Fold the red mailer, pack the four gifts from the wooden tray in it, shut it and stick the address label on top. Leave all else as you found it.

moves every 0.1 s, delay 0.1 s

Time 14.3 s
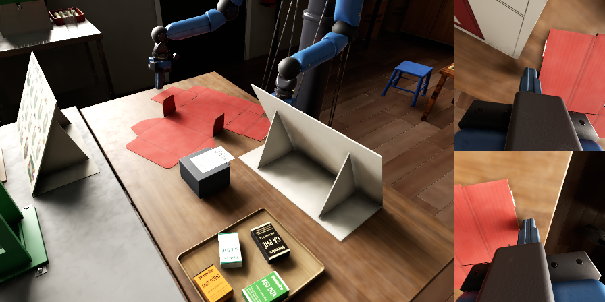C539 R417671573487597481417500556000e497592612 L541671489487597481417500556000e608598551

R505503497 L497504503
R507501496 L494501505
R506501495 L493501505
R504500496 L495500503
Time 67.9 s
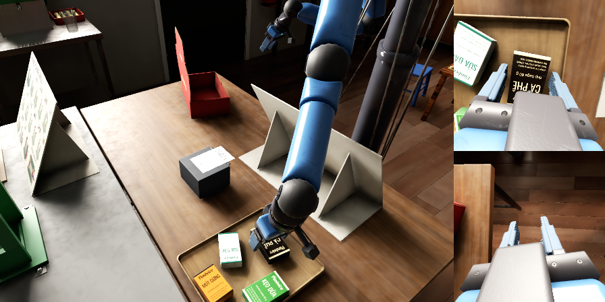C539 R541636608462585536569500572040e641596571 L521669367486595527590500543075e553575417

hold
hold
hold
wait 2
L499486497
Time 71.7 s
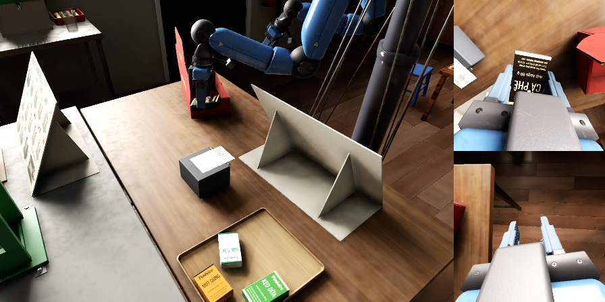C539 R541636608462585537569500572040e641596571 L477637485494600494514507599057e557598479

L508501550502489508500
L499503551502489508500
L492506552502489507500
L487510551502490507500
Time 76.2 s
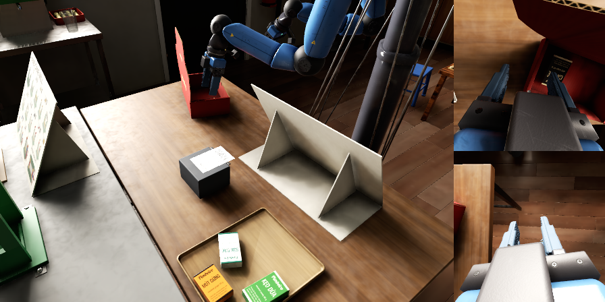C539 R541636608462585536569500572040e641596571 L479640508480597486455504589070e562599482

L499495446499488495500
L492498447498487494500
L485499449498487493497
L478500451498488492500
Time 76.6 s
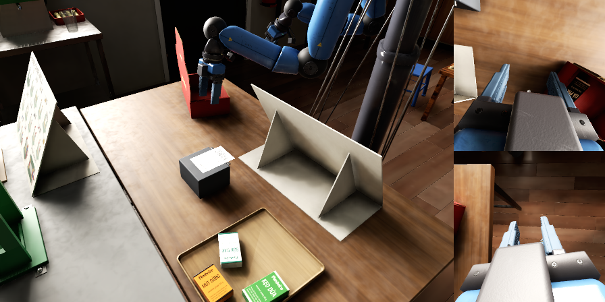C539 R541636608462585536569500572040e641596571 L479638488489598483442508581070e560599480

L473502454498488492500
L469502456498489492500
L469501458498489491500
L470501458498489492500
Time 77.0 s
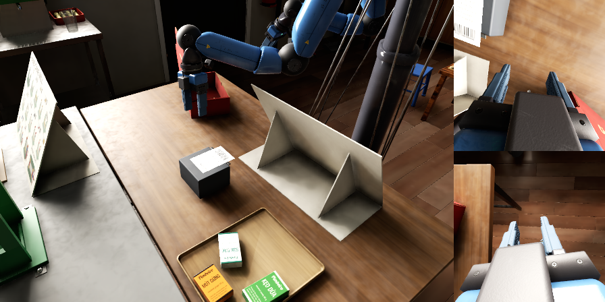C539 R541636608462585536569500572040e641596571 L468638468505598481430517569067e543595477

L472502456499488492500
L480503453500488494500
L490503451501488496500
L500504450502488498500
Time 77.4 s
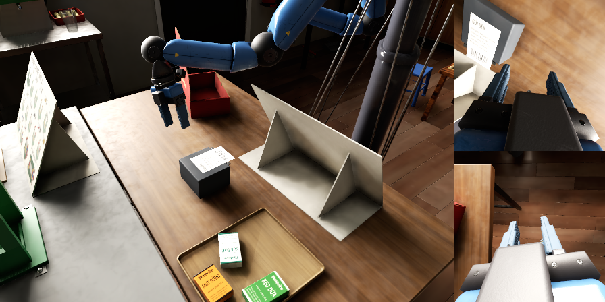C539 R541636608462585536569500572040e641596571 L456639448521596482422527556067e523584470

L508505450502488500500
L514506451502489502500
L518506452502489503500
L520506453501490503500
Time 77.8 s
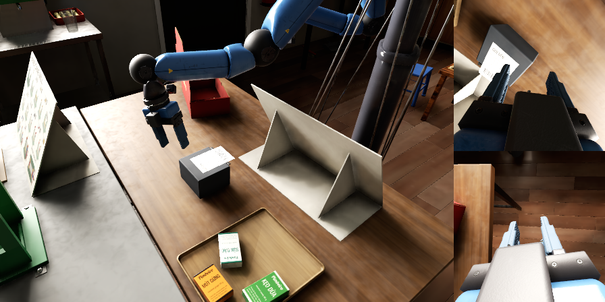C539 R541636608462585536569500572040e641596571 L460642424524597491412526540067e521580455

L521507453500490503500
L521507454500490504500
L523507454500490505500
L524508454500490505500
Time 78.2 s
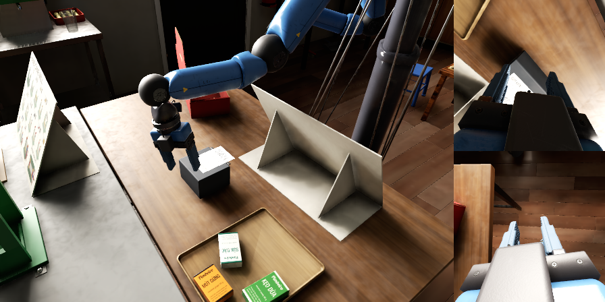C539 R541636608462585536569500572040e641596571 L468645406520598495406521528067e525580448

L525508455499490505500
L525507455498490506500
L527508456498490506500
L528508456498490506500
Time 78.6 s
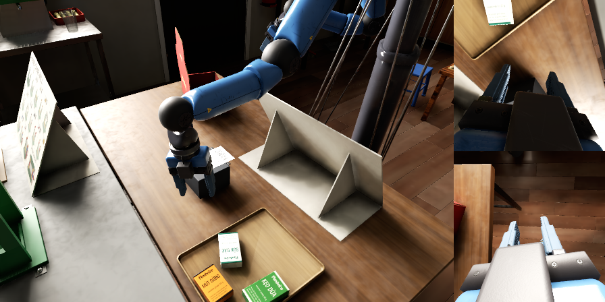C539 R541636608462585536569500572040e641596571 L479649385513599497402513512067e531580439

L529507457497490506500
L530507458496491507500
L529506462495492507500
L519504477497495504500
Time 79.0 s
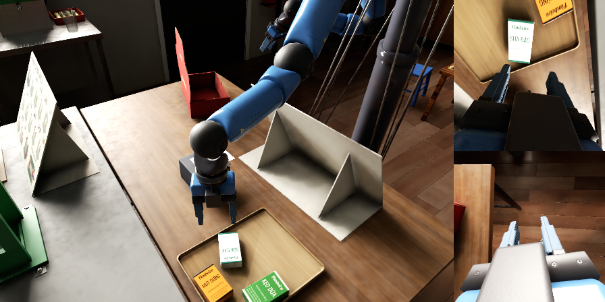C539 R541636608462585536569500572040e641596571 L493652364503600493400502496067e540580430

L506501493499498501500
hold
hold
hold
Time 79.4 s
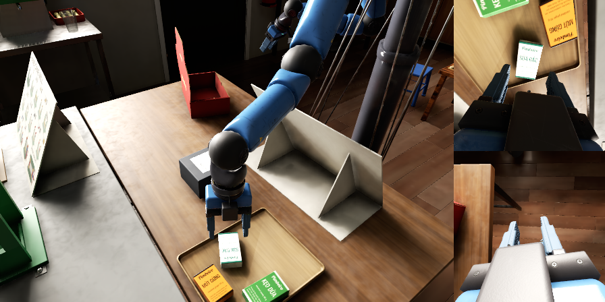C539 R541636608462585536569500572040e641596571 L496653360501600492400500492067e541580430

hold
L499500500
hold
hold
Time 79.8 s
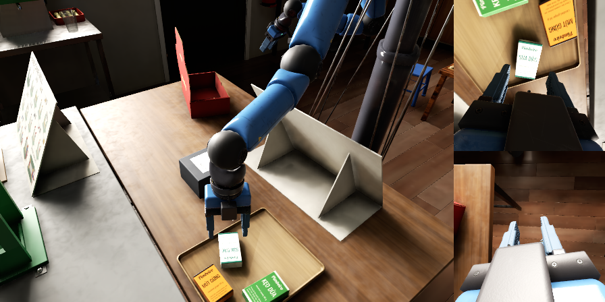C539 R541636608462585536569500572040e641596571 L496653360501600492400500492067e541580430

L500499501
hold
L500502500
L501514502500499500500
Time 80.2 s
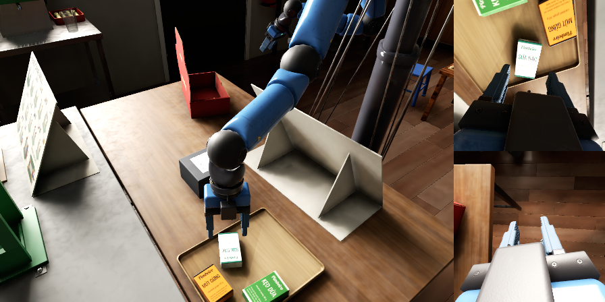C539 R541636608462585536569500572040e641596571 L496654361501600491400500492067e541580430

L501526503
L502529504
L502525503
L502521503
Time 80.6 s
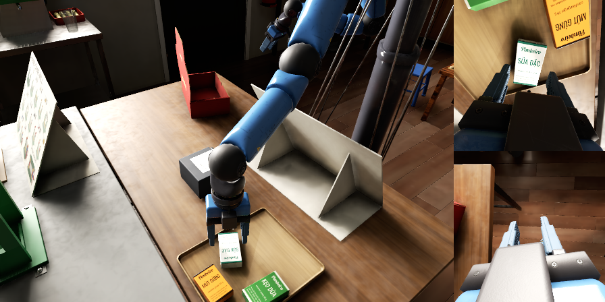C539 R541636608462585536569500572040e641596571 L497664362501600492400500491067e540578429

L501515501
L500508500
hold
hold
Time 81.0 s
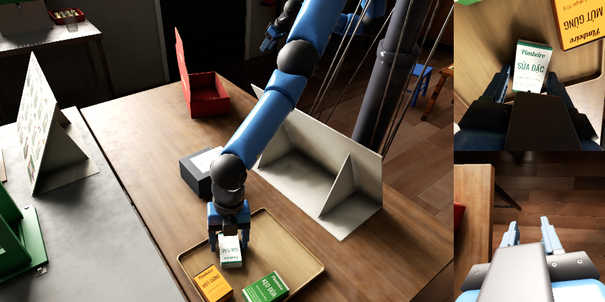C539 R541636608462585536569500572040e641596571 L497670362501600491400500491067e538576426

L500499500500499500479
hold
hold
hold
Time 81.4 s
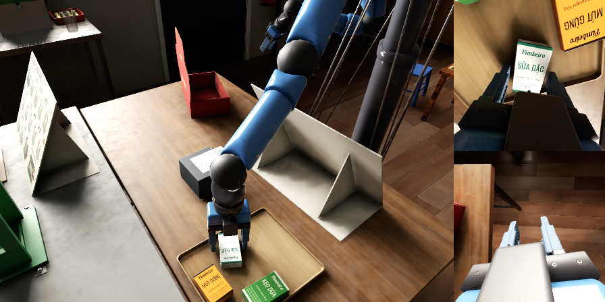C539 R541636608462585536569500572040e641596571 L497669363501600491400500490067e538576426

hold
hold
hold
hold
L499486498500500500496
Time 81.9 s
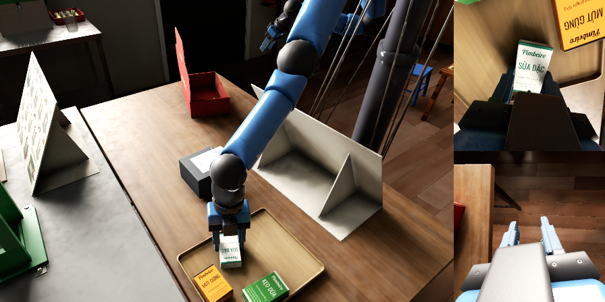C539 R541636608462585536569500572040e641596571 L497669362501600491400500490049e538576426

L496472499500501500500
L487470511501503498500
L478475525503506496500
L472477534504508494500
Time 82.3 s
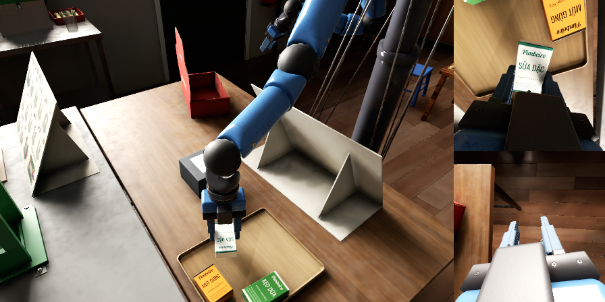C539 R541636607462585537569500572040e641596571 L493659365503600493400502494049e539579430

L471478537504509494500
L472479539503509494500
L474479541502509495500
L475481543502509495500
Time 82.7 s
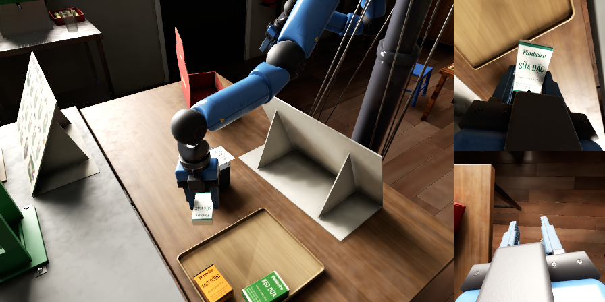C539 R541636608462585537569500572040e641596571 L480650382511599496401511508049e533580437

L476484544502509495500
L476486544501509495500
L477489545501508495500
L478492546500508496500
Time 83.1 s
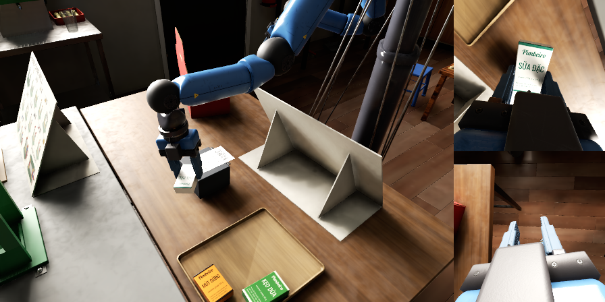C539 R541636608462585537569500572040e641596571 L470643401518598496404518521049e527581445

L479493547500508496500
L480494548500509496500
L481495548499509497500
L484497549498509498500
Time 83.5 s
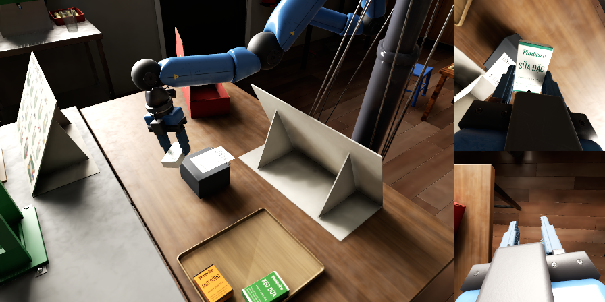C539 R541636608462585537569500572040e641596571 L460640422523597493409524534049e522580454

L486498549499509499500
L491499550499509500500
L497499551499509502500
L506499550499510505500
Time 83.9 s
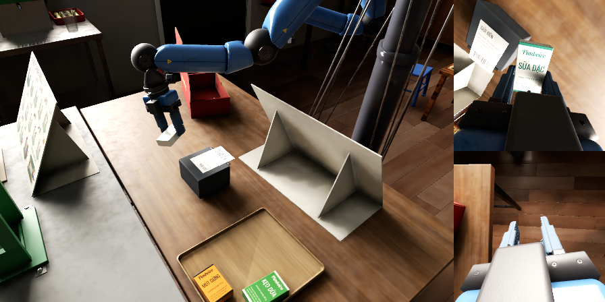C539 R541636608462585537569500572040e641596571 L455640447522597486415526547049e521583468

L515499548500510506500
L524498545501509507500
L529498542502509508500
L531499540503509508500
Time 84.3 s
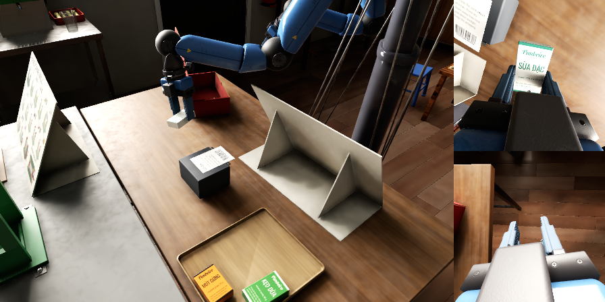C539 R541636608462585536569500572040e641596571 L462639465510598484420518558049e533590475

L532499540503509507500
L531499542503510506500
L528499544503510505500
L524500546503510504500
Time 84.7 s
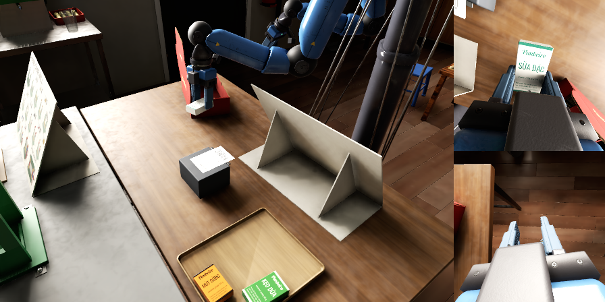C539 R541636608462585537569500572040e641596571 L476638484497599488428507569049e553597479

L520501549503510502500
L514502551502511501500
L507504552502511500500
L500506553502511500500
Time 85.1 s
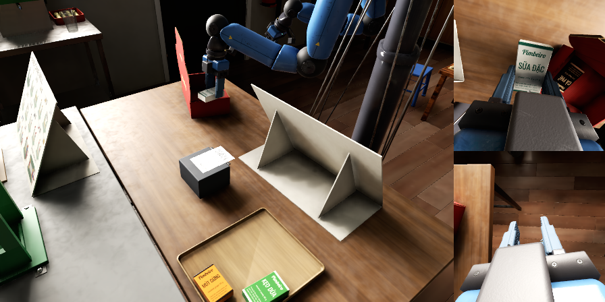C539 R541636608462585537569500572040e641596571 L484639508492599492442502581049e560599482

L493506553502512500500
L487508552501512500500
L484509551501511499500
L481509550501511499500
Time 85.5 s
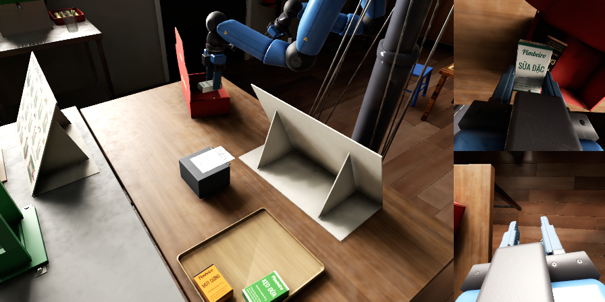C539 R541636608462585537569500572040e641596571 L480643531492600494457502590049e551596491

L479509549501511500500
L478509549501511500500
L480507546502511500500
L488503528501507500500
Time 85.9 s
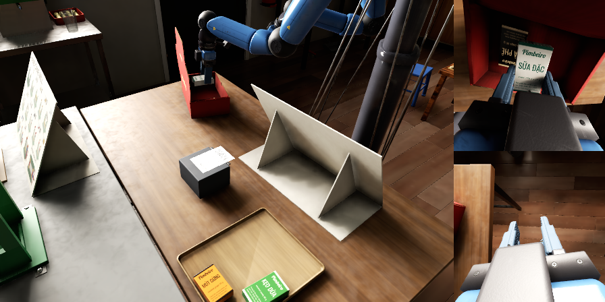C539 R541636608462585537569500572040e641596571 L472647550492600496471501596049e542590501

L495501509
hold
hold
hold
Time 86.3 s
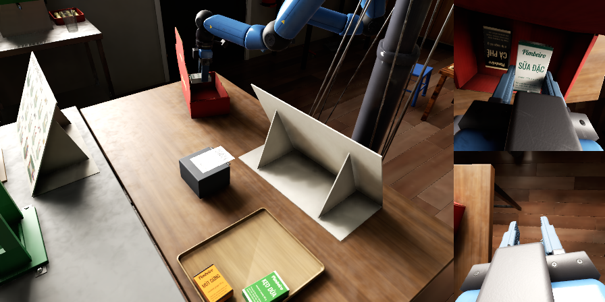C539 R541636608462585536569500572040e641596571 L470648554492600497475500597049e537587506

hold
hold
hold
hold
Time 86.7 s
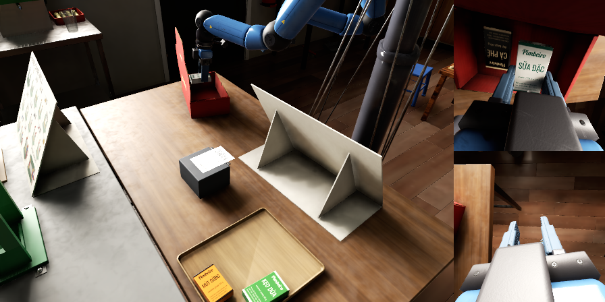C539 R541636608462585536569500572040e641596571 L470648554492600497475501597049e537587506

L501499499
hold
hold
L495517499
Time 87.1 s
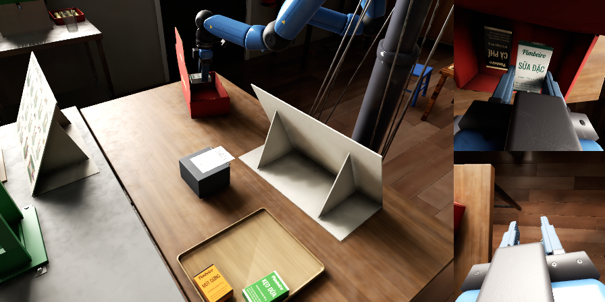C539 R541636608462585536569500572040e641596571 L470648554492600497475500597049e537587506

L491535498
L491539498
L493535499501501501500
L497528499
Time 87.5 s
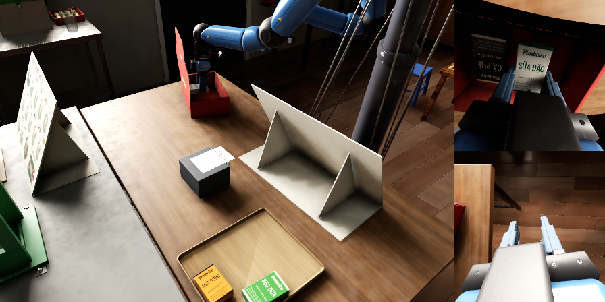C539 R541636608462585536569500572040e641596571 L467664553492600497475500597049e533584508

L499520500
L500512500
L500506500500500500514
hold
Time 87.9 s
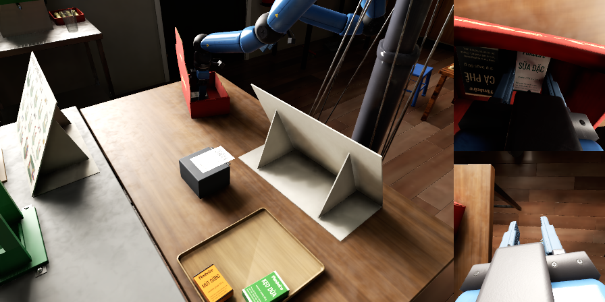C539 R541636608462585536569500572040e641596571 L467670553491600498475500597049e531582509

hold
hold
hold
hold
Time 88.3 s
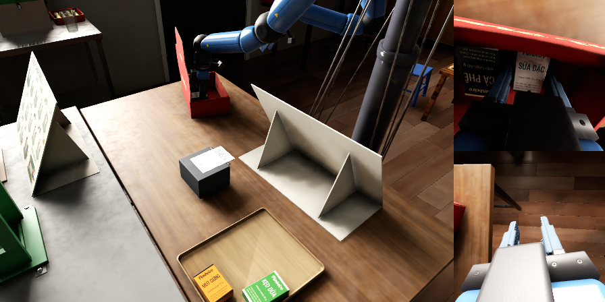C539 R541636608462585536569500572040e641596571 L467670553492600498475500597063e530582509

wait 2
L500500500
L500498500
L501486500
L502472500
L505461500
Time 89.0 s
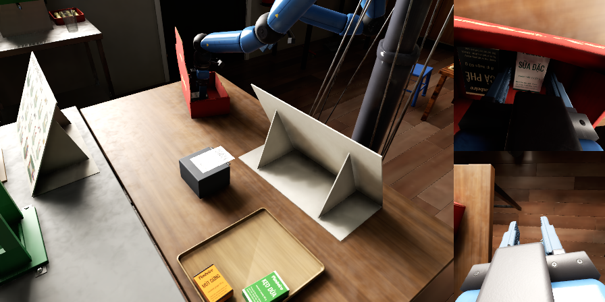C539 R541636608462585536569500572040e641596571 L467668553492600498475500597063e532583509

L508457497500500501506
L511458486499500503500
L513464477498500504500
L509479483
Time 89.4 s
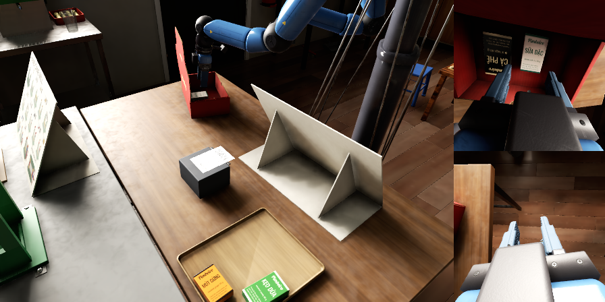C539 R541636608462585536569500572040e641596571 L471648549488599497476500597068e542590501

L503493493499500501500
L500500499
hold
hold
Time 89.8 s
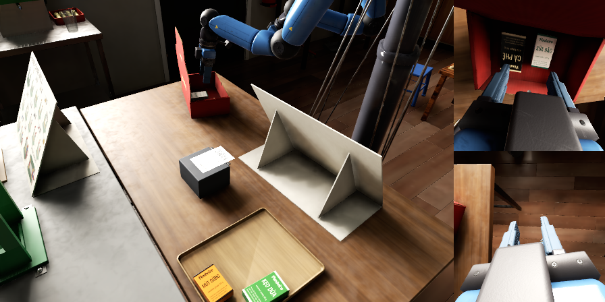C539 R541636608462585536569500572040e641596571 L472644546486599496476500597069e543591500

hold
hold
hold
hold
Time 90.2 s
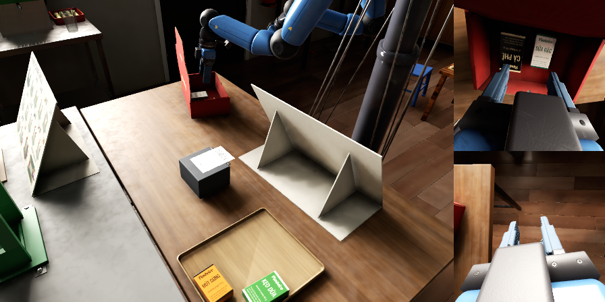C539 R541636608462585536569500572040e641596571 L472645546486599496476500597069e543591500

B497502499
B489508496
B478515493
B468521491
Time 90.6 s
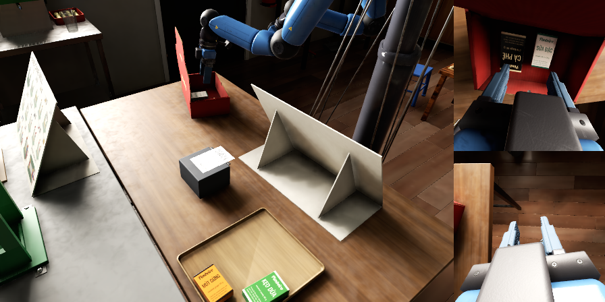C539 R542636607462585536569500572040e642596569 L473645546487599496476501597069e544591498

B463524490
B463524490
B469521491
B478515494
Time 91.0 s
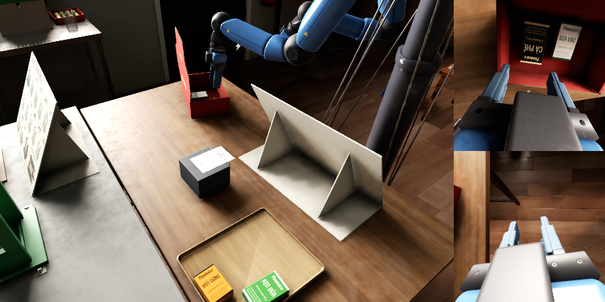C539 R556635593463585538571500570040e654596553 L485644534486599497479500598069e554591485

B490507497
hold
hold
hold
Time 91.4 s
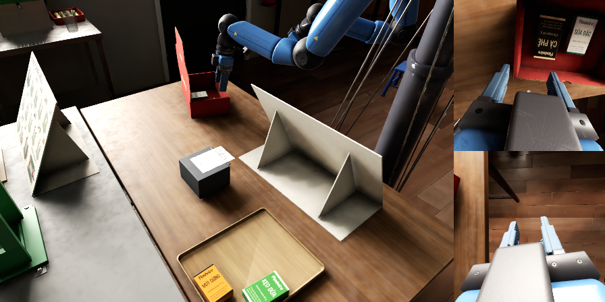C539 R560635587463585538572500569040e659596546 L489644529486599497480500598069e557591480

hold
hold
hold
hold
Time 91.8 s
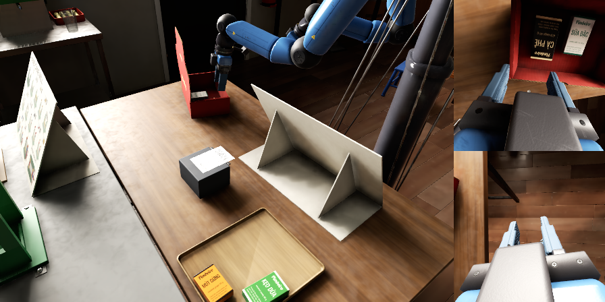C539 R560636588463585538572500569040e658596546 L488644530486599497480500598069e557591480

hold
hold
L495495479500500499500
L491490457500499498500
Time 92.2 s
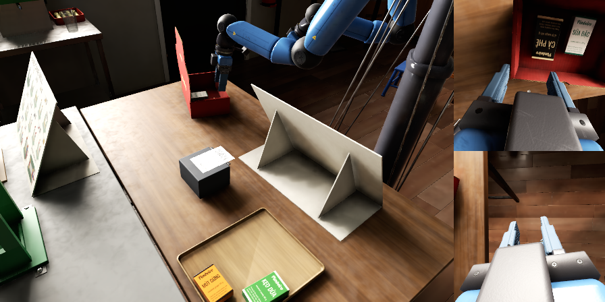C539 R560636588463585538572500569040e658596546 L488645530486599497480500598069e557591480

L489489448500499497500
L489490448500499496500
L488491450499498496500
L486491452499498496500
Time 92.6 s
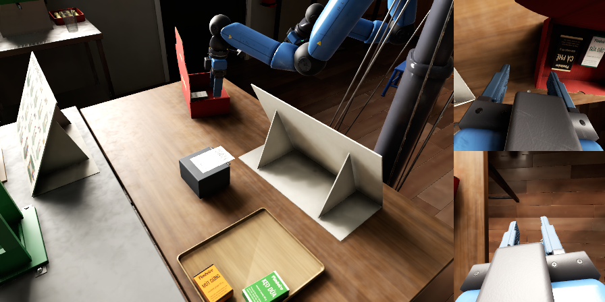C539 R560636587463585538572500569040e658596546 L483640506491600497478501598069e557594470

L483491452499498495500
L480492453499498494500
L477494454498497493500
L475495455498497493500
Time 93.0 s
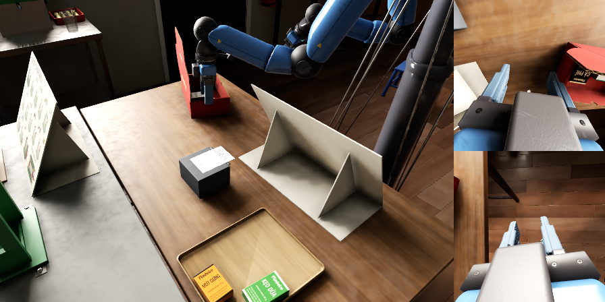C539 R560636588463585538572500569040e658596546 L477637488498600496476503597069e552592466

L474497455499497492500
L476498455499496492500
L481499453500496493500
L487501451501497494500
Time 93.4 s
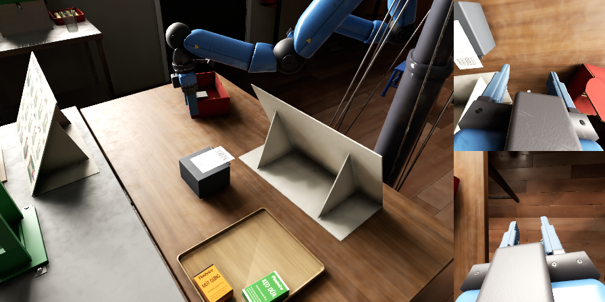C539 R560636588463585538572500569040e658596546 L466635468511599495472508596069e538586461

L494502450502497495500
L500502449502497496500
L506504449502497497500
L509504450502498499500
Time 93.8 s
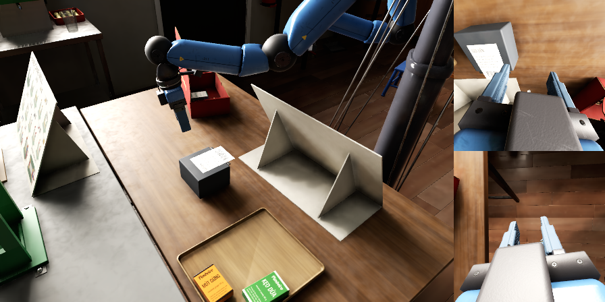C539 R560636588463585538572500569040e658596546 L462636446520598499468508594069e531581452

L512505450502498499500
L514506450
L515506451500499500500
L517506452500499500500
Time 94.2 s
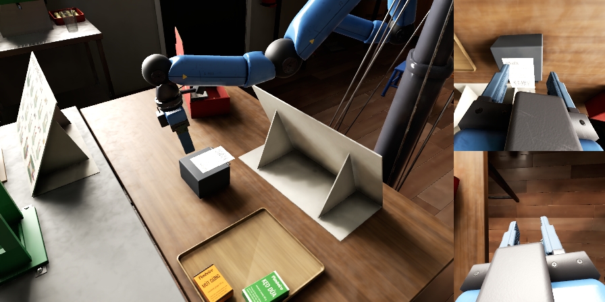C539 R560636588463585538572500569040e658596546 L467639424521598502465505594069e532581442

L518506452500499500500
L519507452500499500500
L521507452500499501500
L522507453500498502500
